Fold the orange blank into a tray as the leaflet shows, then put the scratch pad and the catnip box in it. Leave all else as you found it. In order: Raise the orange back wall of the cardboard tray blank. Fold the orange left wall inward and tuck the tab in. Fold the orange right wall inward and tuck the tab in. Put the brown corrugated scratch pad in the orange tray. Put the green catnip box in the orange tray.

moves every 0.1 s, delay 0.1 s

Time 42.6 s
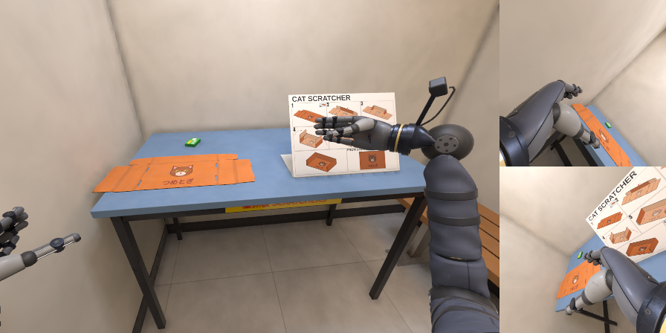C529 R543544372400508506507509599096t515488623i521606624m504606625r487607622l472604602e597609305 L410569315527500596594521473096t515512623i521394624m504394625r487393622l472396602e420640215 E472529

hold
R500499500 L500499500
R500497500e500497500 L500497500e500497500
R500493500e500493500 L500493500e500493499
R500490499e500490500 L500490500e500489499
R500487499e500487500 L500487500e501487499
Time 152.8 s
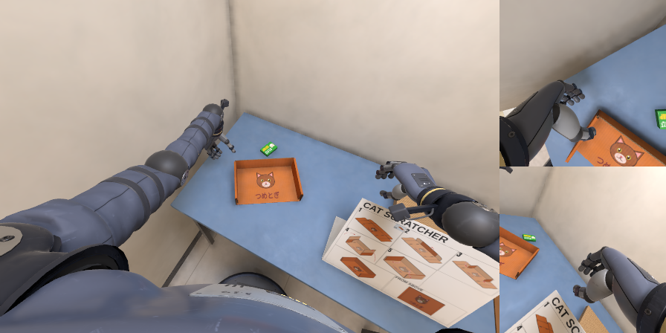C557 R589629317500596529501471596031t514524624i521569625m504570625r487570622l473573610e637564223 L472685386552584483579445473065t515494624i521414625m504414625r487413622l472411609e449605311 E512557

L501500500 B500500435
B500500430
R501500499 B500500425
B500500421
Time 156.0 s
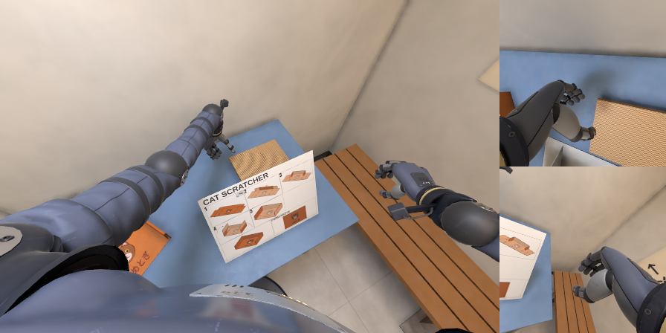C557 R588629317500596529501471596031t514524624i521569625m504570625r487570622l473573610e637564220 L472685386552584482580446473065t515494624i521414625m504414625r487413622l472411609e451605312 E512557

Le494498502
Le490496504
Le490495505
Le491496504
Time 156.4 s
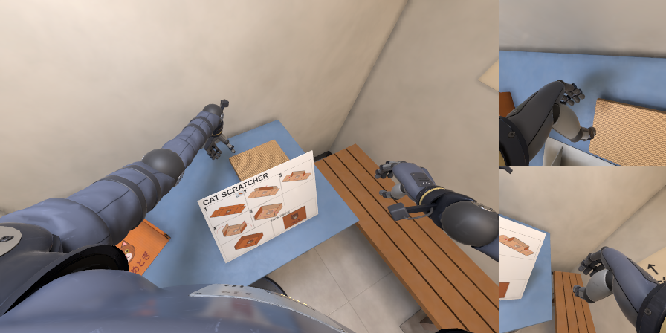C557 R588629317500596529501471596031t514524624i521569625m504570625r487570622l473573610e636564220 L472685385551584482580446473065t515494624i521414625m504414625r487413622l472411609e449604312 E512557

Le492495504
Le492495505
L500500501e493494505
Le494494505
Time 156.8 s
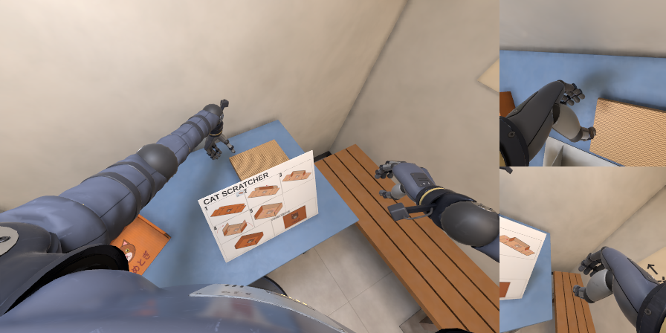C557 R588629317500596529501471596031t514524624i521569625m504570625r487570622l473573610e637564221 L472685386551584483580446473065t515494624i521414625m504414625r487413622l472411609e445602315 E512557

Le494493505
Le494493505
Le495492505
Le496492505
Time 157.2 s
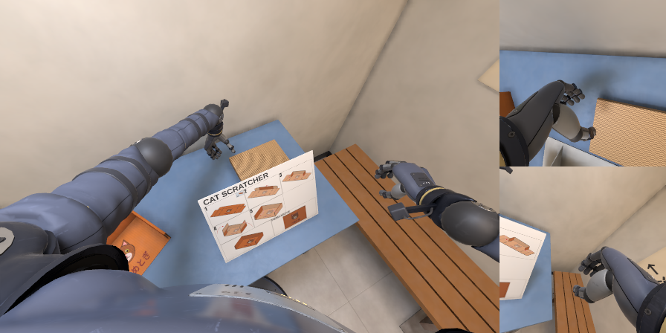C557 R588629317500596529501471596031t514524624i521569625m504570625r487570622l473573610e637564220 L472685386551584483580446473065t515494624i521414625m504414625r487413622l472411609e443599316 E512557

hold
hold
hold
hold
L501500495500496499500
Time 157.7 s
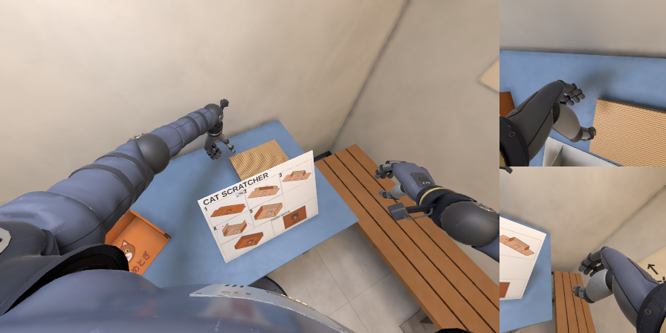C557 R588629317500596529501471596031t514524624i521569625m504570625r487570622l473573610e637564220 L472685386552584483580446473065t515494624i521414625m504414625r487413622l472411609e442597317 E512557

L503500490499491498500
L504501487499487498500e480504495
L506501485500484497500
L506503483499483496500
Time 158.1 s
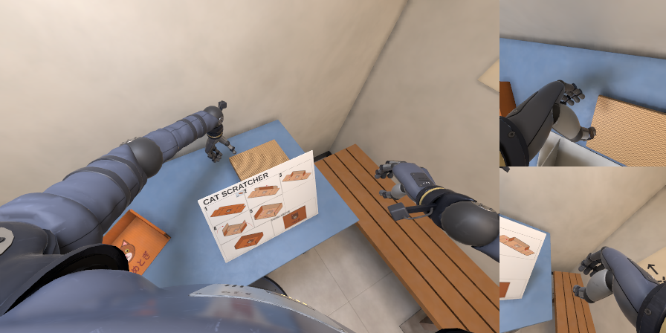C557 R588629317500596529501471596031t514524624i521569625m504570625r487570622l473573610e637564220 L473685383555583488581444483065t515494624i521414625m504414625r487413622l472411609e436599316 E512557

L507503483499482496500
L508504483500482496500
L509506483500482496500
L510508484500482496500
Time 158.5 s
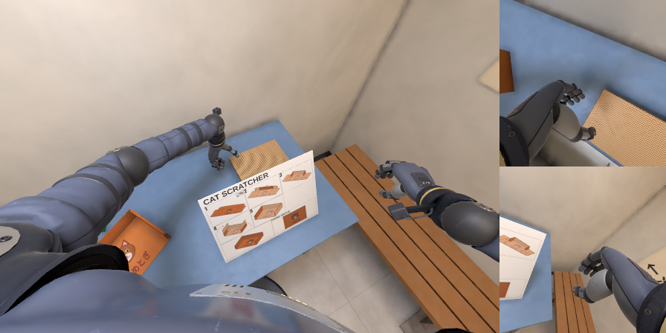C557 R588629317500596529501471596031t514524624i521569625m504570625r487570622l473573610e637564220 L476686376560580504580440505065t515494624i521414625m504414625r487413622l472411609e428603311 E512557

L510509484501481497500
L511513483501481497500
L512517484501483496500
L512524487501487497500
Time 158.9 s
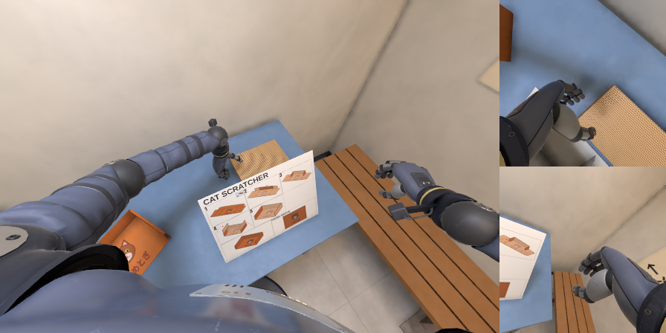C557 R588629317500596529501471596031t514524624i521569625m504570625r487570622l473573610e637564220 L480689370561577519573436523065t515494624i521414625m504414625r487413622l472411609e426608306 E512557

L511528491501492499500
L510527497500496499500
L507522502
L504513502
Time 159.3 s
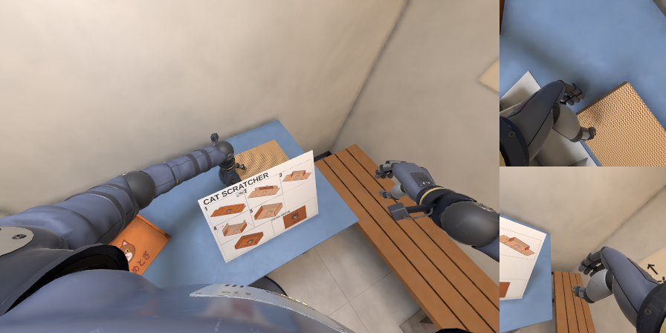C557 R588629317500596529501471596031t514524624i521569625m504570625r487570622l473573610e637564220 L486701366559574531566433534065t515494624i521414625m504414625r487413622l472411609e432613303 E512557

L501504501
hold
hold
L504502503t500498500i500501500m500501500r500501500l500501500
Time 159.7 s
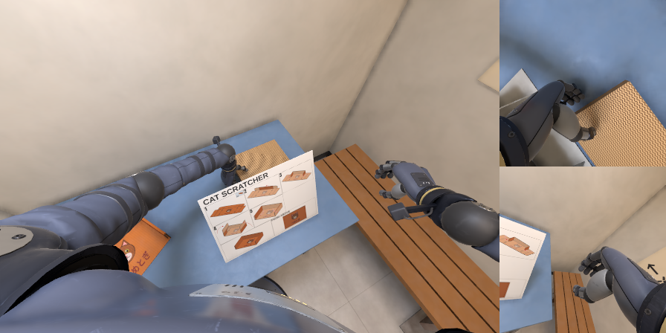C557 R588629317500596529501471596031t514524624i521569625m504570625r487570622l473573610e637564220 L487705367560574531566433534065t515494624i521414625m504414625r487413622l472411609e436613303 E512557

L509504506
L514503507
L515501507
L510500505
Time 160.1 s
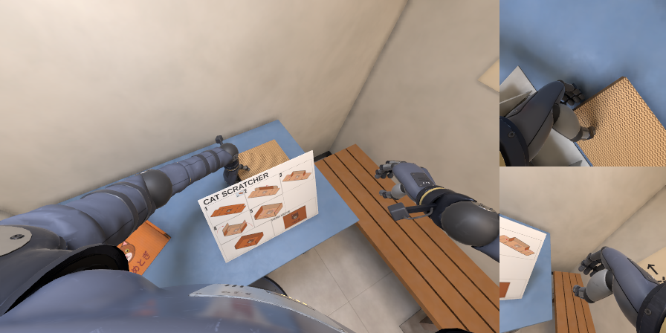C557 R588629317500596529501471596031t514524624i521569625m504570625r487570622l473573610e637564220 L490706369560574531566433534063t515492624i521415625m504414625r487414622l473412609e442613304 E512557

hold
L500500500
Lt500495500i500505500m500504500r500504500l500504500
Lt500494500i500506500m500505500r500505500
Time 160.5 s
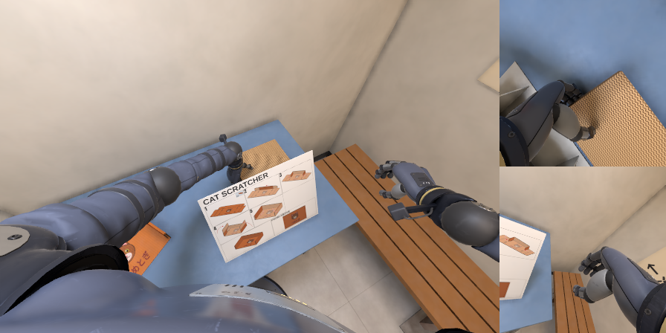C557 R588629317500596529501471596031t514524624i521569625m504570625r487570622l473573610e637564220 L493706370560574531566433534062t515492624i521415625m504414625r487414622l472412609e446612305 E512557

Lm500505500l500504500
Lt500495500i500505500m500505500r500505500l500504500
Lt500496500i500505500m500505500r500505500l500504500
Lt500496500i500505500m500505500r500505500l500504500
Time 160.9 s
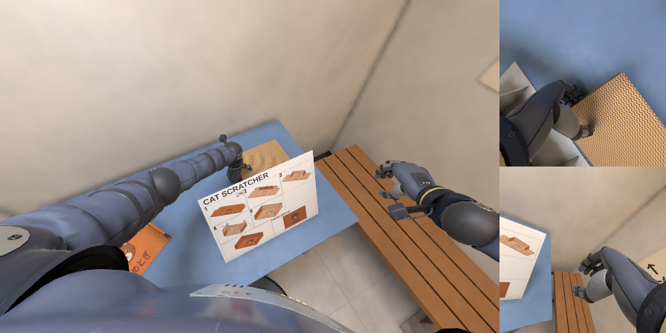C557 R588629317500596529501471596031t514524624i521569625m504570625r487570622l473573610e637564220 L493706370559574531566433534051t515486624i521420625m504420625r487419622l473418609e446612305 E512557

Lt500496500i500501500m500505500r500506500l500504500
Lt500501500i500499500m500505500r500500499l500504500
Lm500505500l500504500
Lm500502500l500504500
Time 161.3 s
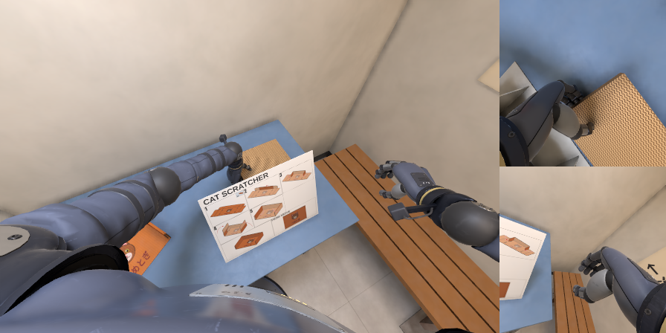C557 R588629317500596529501471596031t514524624i521569625m504570625r487570622l473573610e637564220 L493706370560574531566433534045t515484624i521423625m504426625r487424622l472423609e446612305 E512557

Lt501483498i500508499m500503499r500502500l500504500
Lt503466492i500517497m500506498r501504500
Lt504456485i499522495m500511496r501506499
L499500500500500501500t504460485r501507499l500503500
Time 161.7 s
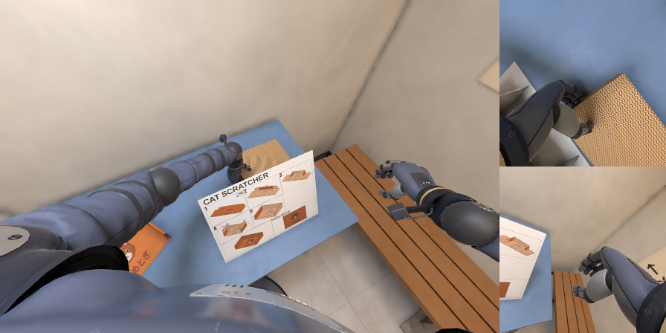C557 R588629317500596529501471596031t514524624i521569625m504570625r487570622l473573610e637564220 L493706370560574531566433534038t515480624i521426625m504428625r488423622l472426609e446612305 E512557

Lt504459484i499523494m500514495
Lr500506499
Lr500506499l501504500
Li500521494r500506499
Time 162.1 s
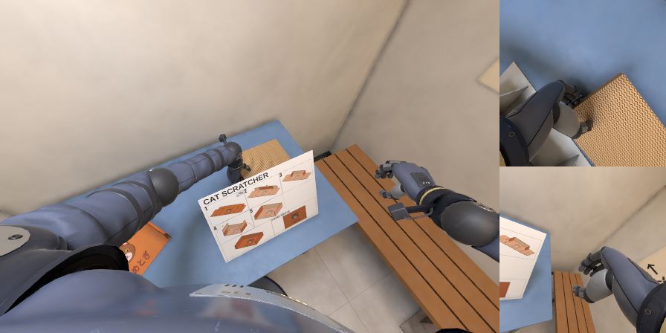C557 R588629317500596529501471596031t514524624i521569625m504570625r487570622l473573610e637564221 L493705370560573532565432533035t515479624i520428625m504429625r488425621l472427610e445612305 E512557

hold
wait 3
L500502499499500501500
L499500499501500497500
L499498499503500493500e480503496
